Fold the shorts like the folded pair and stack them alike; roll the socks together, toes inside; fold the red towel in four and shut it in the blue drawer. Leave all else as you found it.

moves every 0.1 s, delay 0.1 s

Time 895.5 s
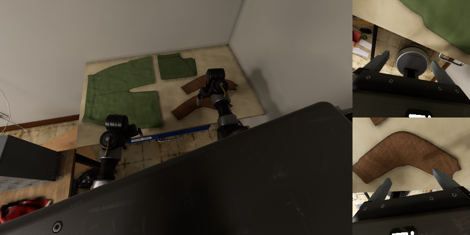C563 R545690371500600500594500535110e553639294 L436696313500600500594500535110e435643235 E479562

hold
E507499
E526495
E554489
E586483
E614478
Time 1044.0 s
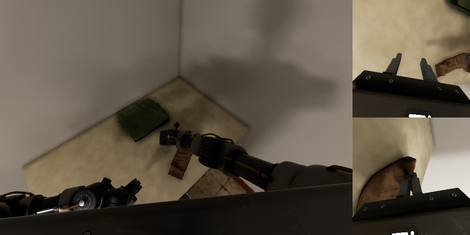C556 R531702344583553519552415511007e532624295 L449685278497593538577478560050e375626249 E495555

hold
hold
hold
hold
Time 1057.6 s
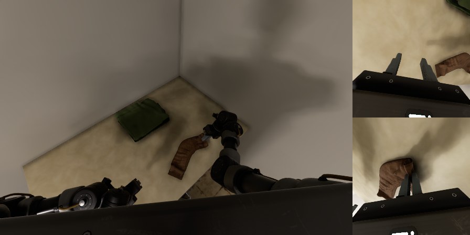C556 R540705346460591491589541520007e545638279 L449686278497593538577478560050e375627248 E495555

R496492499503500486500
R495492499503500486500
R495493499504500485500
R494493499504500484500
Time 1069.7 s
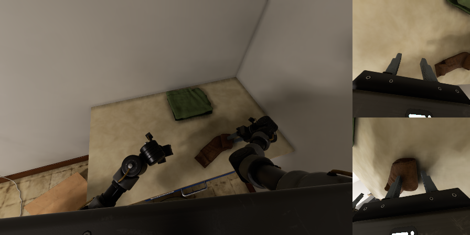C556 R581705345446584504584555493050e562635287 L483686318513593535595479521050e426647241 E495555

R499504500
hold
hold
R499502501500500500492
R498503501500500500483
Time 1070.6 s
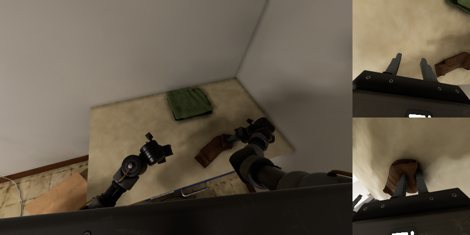C556 R580707345446584504583555493024e563636287 L483686318513593535595479521050e425647241 E495555

R497502500
R497503500500500500497
hold
hold
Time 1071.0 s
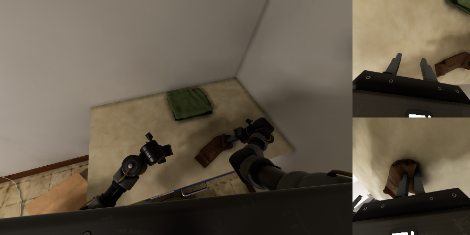C556 R579708345446584504583555493015e563636287 L483686318513593535595479521050e426647242 E495555

R500501500500500500493
R500501500500500500493
R500501500500500499495
R500501500500500499495
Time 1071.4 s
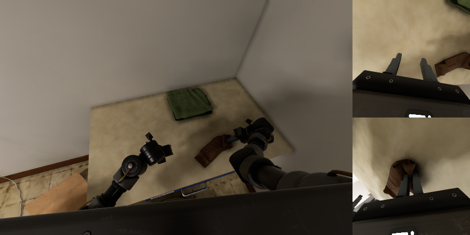C556 R579708345445584504583555493010e563636287 L483686318513593535595479521050e426647242 E495555

R500502500500500500495
hold
hold
hold
R500498500500499495500
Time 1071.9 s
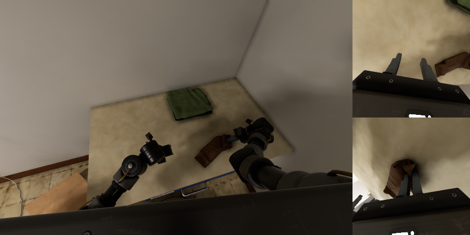C556 R579708345445584504583555493008e563635287 L483686318513593535595479521050e426647242 E495555

R500495500500498490500
R498493501500498487500
R498491501500498487500
R497491500499497488500
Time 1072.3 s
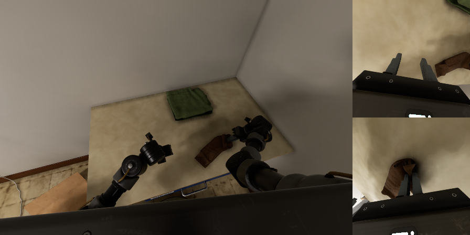C556 R579706345455589503589545495008e559637283 L483686318513593535595479521050e426647241 E495555

R497491500499497487500
R497491501500497486500
R497491501500497486500
R496492500500497485500
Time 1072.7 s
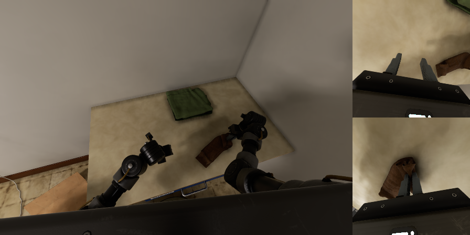C556 R577702345475597501597525499008e558641275 L483686318513593535595479521050e426647241 E495555

R495493499500496484500
R494494499501494484500
R494494500502493485500
R492495500503492484500
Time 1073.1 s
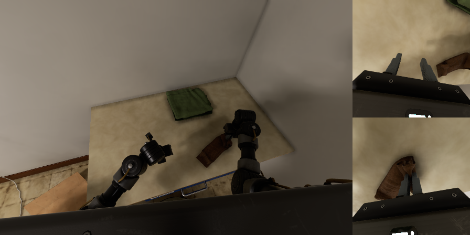C556 R575699345495600500600505504008e563643269 L483686318513593535595479521050e426647241 E495555

R490495500503491484500
R489495499503491484500
R488495498503491484500
R488496497503491484500
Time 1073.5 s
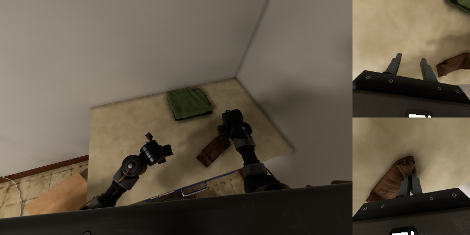C556 R572697345518598505597481516008e574643266 L483686318513593535595479521050e426647241 E495555

R489496497503491484500
R490497497503491484500
R491499496504491485500
R491501496505491486500
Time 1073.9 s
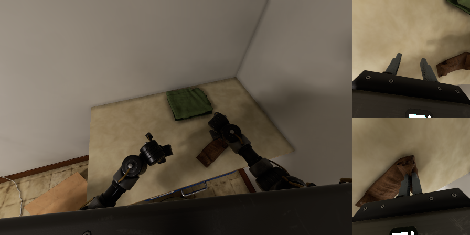C556 R567695344540591513587458526007e586640271 L483686318513593535595479521050e426647241 E495555

R492502496506492486500
R493503496506493487500
R493504495505493488500
R493505495505493489500
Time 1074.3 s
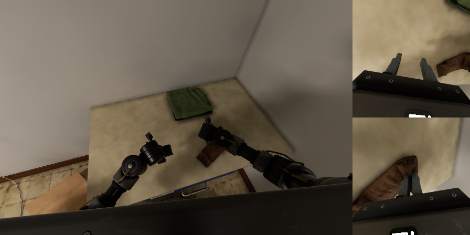C556 R563696342556578527572437531007e591633282 L483686318513593535595479521050e425647241 E495555

R493505495505493489500
R494505495505494489500
R494505495504494490500
R495506495504494491500
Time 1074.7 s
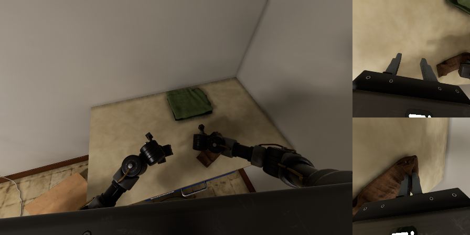C556 R561698340564567537559426532007e589630288 L483686318513593535595479521050e425647241 E495555

R495506495504495492500
R496504496502497494500
hold
hold
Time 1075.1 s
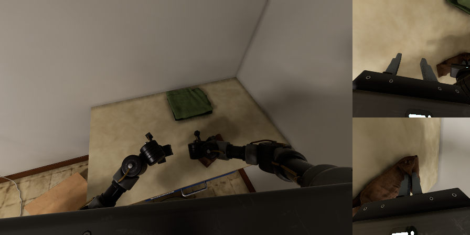C556 R559700339568558545548418531007e585629291 L483686318513593535595479521050e426647241 E495555

R501499500500500500500
hold
R500500500
hold
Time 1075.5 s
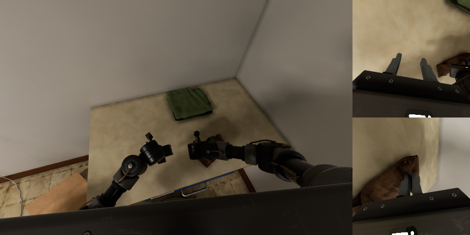C556 R559700339568558545548418532007e585629292 L483686318513593535595479521050e425647241 E495555

hold
hold
hold
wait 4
R500504499501498498500
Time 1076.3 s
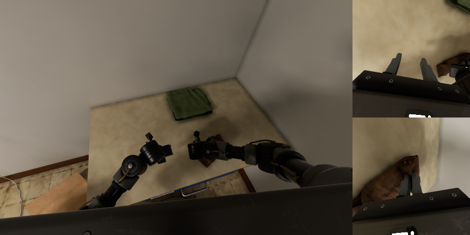C556 R559700339568558545548418532007e585629291 L483686318513593535595479521050e426647241 E495555

R501508498502496497514
R502504500502497497500
R502497502501499499523
R502493501
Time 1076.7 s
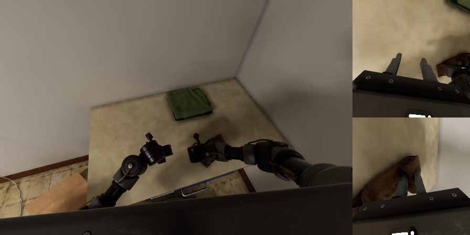C556 R560702338569555548545416531021e583629293 L483686318513593535595479521050e426647241 E495555

R500493499499500501500
R492494493498500502500
R483495488498500503504
R480495486498500504500
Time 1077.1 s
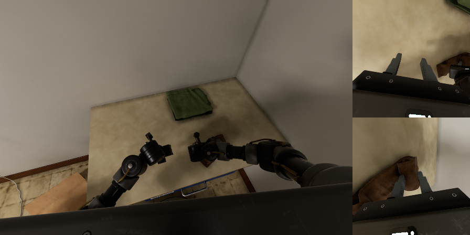C556 R559699338568556548546417532034e585629292 L483686318513593535595479521050e425647241 E495555

R483494488497500505500
R491493493495499509500
R498491498494498514503
R504488502493497518500
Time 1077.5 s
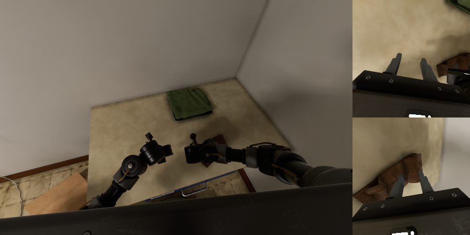C556 R552697333562564545552423537038e587631289 L483686318513593535595478521050e426647241 E495555

R507486504492497519500
R508486505492497519500
R508487505493497518503
R508491506493498518500
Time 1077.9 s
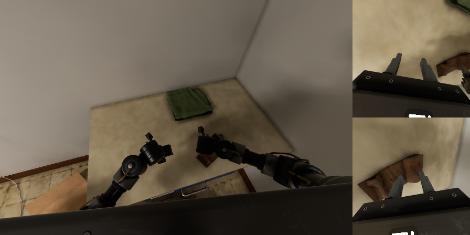C556 R554692334541583539569444547041e598633276 L483686318513593535595479521050e425647241 E495555

R507496507492499517500
R509500506491500516500
R509501506490500515500
R509503505490501515500
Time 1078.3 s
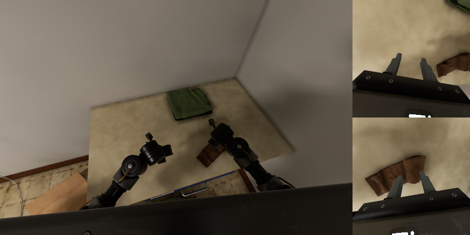C556 R557689337518594529579469553044e585644253 L483686318513593535595479521050e425647241 E495555

R508504505490501514503
R507504505491500513500
R506504506491500513500
R505504507491500513500
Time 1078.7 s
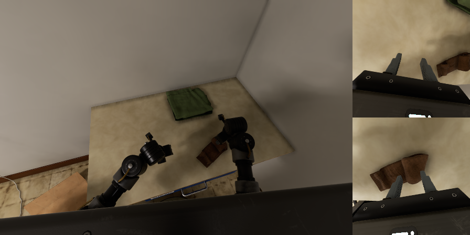C556 R562691338497599515583494555047e557647253 L483686318513593535595479521050e426647241 E495555

R504504507491500512500
R504504507492500511500
R505505507493501510503
R506506507493501510500
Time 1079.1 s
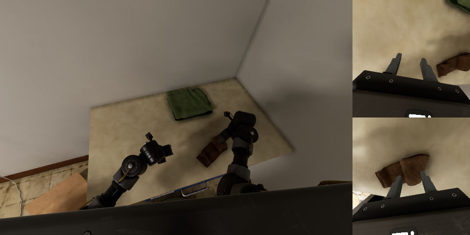C556 R565693341479598503582516555047e548643267 L483686318513593535595479521050e426647241 E495555

R506506505493500509500
R504503504496500506500
hold
hold
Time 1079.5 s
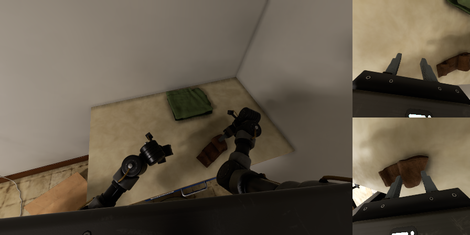C556 R567695343467594495579531552050e550640276 L483686318513593535595479521050e425647241 E495555

hold
hold
hold
R503501502496502503500
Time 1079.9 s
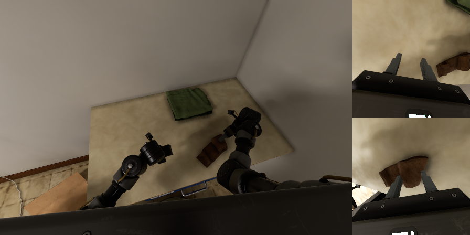C556 R567695343467594495580531552050e550640277 L483686318513593535595479521050e426647241 E495555

R506503504493503505503
R508504505490504507500
R506507504489505508505
R504508503488506508500
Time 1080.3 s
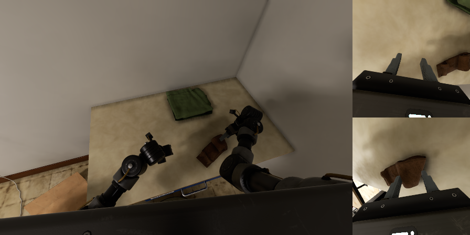C556 R569696344461591488579540546053e554637283 L483686318513593535595479521050e426647241 E495555

R502510501489506508500
R500511499493504505500
R497513499
R496515498
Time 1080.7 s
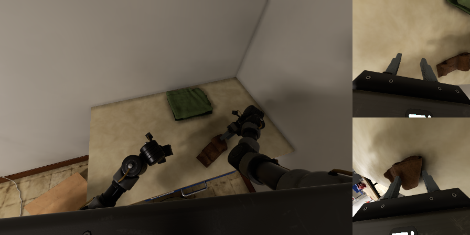C556 R570700345450584479577554533056e562633290 L483686318513593535595479521050e425647241 E495555

R495514498
R496509498
hold
hold
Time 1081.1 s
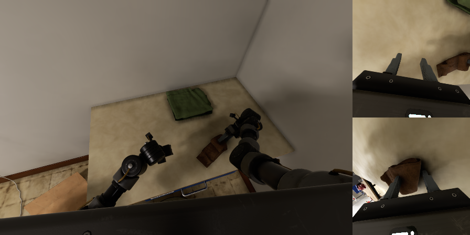C556 R568705344450584479577554533056e563633291 L483686318513593535595479521050e426647241 E495555

R498502499500500500490
R497504498500500501480
R496505498
R497502499500500500490
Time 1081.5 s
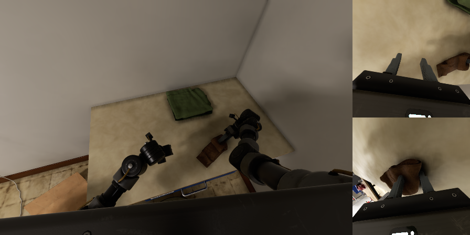C556 R567707344450584479577555533036e563634290 L483686318513593535595479521050e426647241 E495555

R497502499500500500490
R497503498500500500490
R498503499500500500490
R497502499
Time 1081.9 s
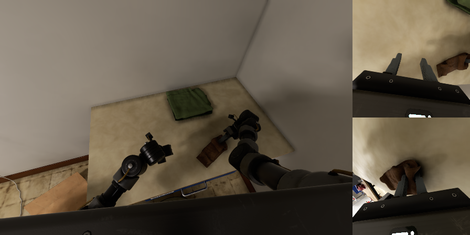C556 R566707343450584479577555533016e562634290 L483686318513593535595479521050e426647241 E495555

hold
R499501499
hold
R500501500500500500492
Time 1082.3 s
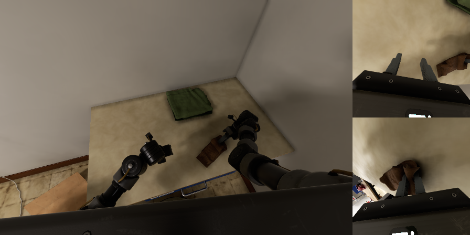C556 R566708343450584479577555533016e562634290 L483686318513593535595479521050e426647241 E495555

R500501500500500500492
R500501500500500500495
R500501500500500500495
R500501500500500499495
hold
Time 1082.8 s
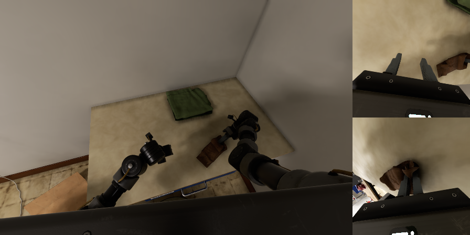C556 R566708343449584479577555533008e562634290 L483686318513593535595479521050e426647241 E495555

hold
R501501500500500500500
hold
hold
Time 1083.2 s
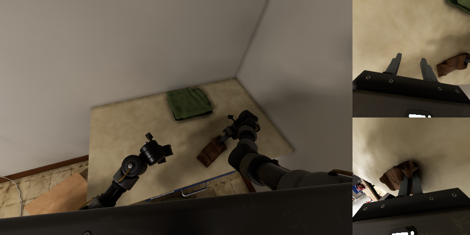C556 R566708343450584478577555533008e562634290 L483686318513593535595479521050e426647241 E495555

hold
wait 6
R500497499502499495500
R499493499504498491500
R497491498506498489500
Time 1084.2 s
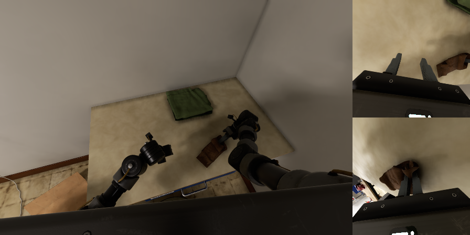C556 R566707343452585479578553534008e561634289 L483686318513593535595479521050e426647241 E495555

R496490498506498489500
R496490498506497488500
R497490498506497488500
R497490498506497487500
